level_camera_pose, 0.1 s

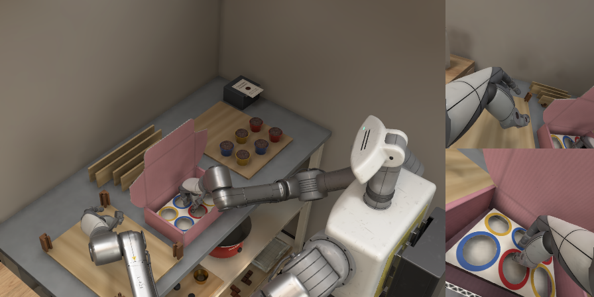R -62 1478 1326, 0 100 0, -76 0 65, 0, tips 16 38 134, 17 59 136, 7 47 74, -11 44 65. L -290 1291 1124, 33 56 76, 91 1 -41, 34, tips 13 -16 134, 16 -85 136, 6 -47 80, -11 -44 72. Base. Camera 1501, 2 67 74, 100 -4 0
R484869582500600500424500565000t500500500i500500500m500500500r500500500 L427823531533556576591501459034t500500500i500500500m500500500r500500500 B500500500

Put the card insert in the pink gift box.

R484869582500600500424500565002t499497500i500503500 Lm500500499r500501500
